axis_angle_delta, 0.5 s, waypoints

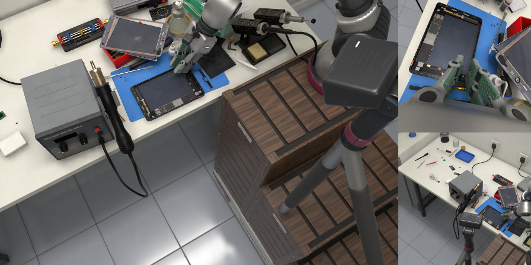R 537 303 840, 3 58 -82, 100 -3 1, 16. Camera -67 586 1821, 35 -20 -91, -50 -87 0

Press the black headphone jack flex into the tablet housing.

position: -0.4 0.1 -0.8; rotation: -0.49 0.83 -0.28 0.4
